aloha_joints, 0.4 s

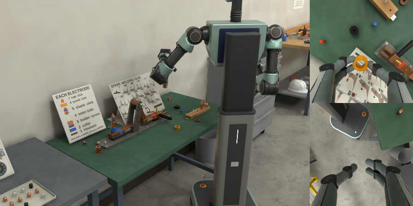R joints -21 -3 130 -3 -110 -32, 292 -229 148, -1 0 -100, 87 50 0, 19, tips 0 -18 146, 12 18 147, -12 17 147. L joints -1 40 113 41 -106 8, 399 383 200, 1 1 -100, -99 12 0, 26, tips 0 22 145, 12 -22 146, -12 -22 146. Torso joints 825. Base. Camera -1873 571 940, 93 -5 -36, -5 -100 -1
[-0.025, 0.692, 1.980, 0.717, -1.853, 0.145, 0.21, 0.000, 0.022, 0.145, 0.012, -0.022, 0.146, -0.012, -0.022, 0.146, -0.360, -0.053, 2.274, -0.051, -1.919, -0.561, 0.15, 0.000, -0.018, 0.146, 0.012, 0.018, 0.147, -0.012, 0.017, 0.147, 0.825, 0.000, 0.000, 0.000]

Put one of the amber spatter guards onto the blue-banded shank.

[-0.148, 0.950, 2.235, 0.972, -1.812, 0.284, 0.09, 0.000, 0.010, 0.141, 0.012, -0.013, 0.143, -0.012, -0.013, 0.143, -0.358, -0.054, 2.273, -0.051, -1.920, -0.561, 0.15, 0.000, -0.018, 0.146, 0.012, 0.018, 0.147, -0.012, 0.017, 0.147, 0.825, 0.000, 0.000, 0.000]
